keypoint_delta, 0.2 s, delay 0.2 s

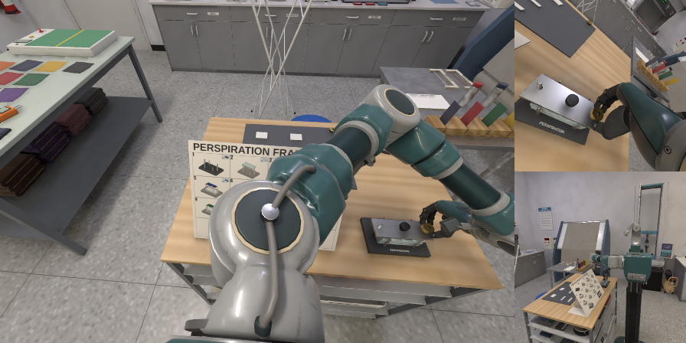R 473 558 261, 1 100 0, 15 0 99, 20, tips 15 30 124, 25 66 125, 6 64 124, -10 43 56, -22 42 51. Base. Head -86 50. Camera 640, 0 77 64, 100 0 0

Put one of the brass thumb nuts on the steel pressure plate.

R501501500497499496504499505t500498500i499504500m501502500r500500500l501499501 B500500500 E501500
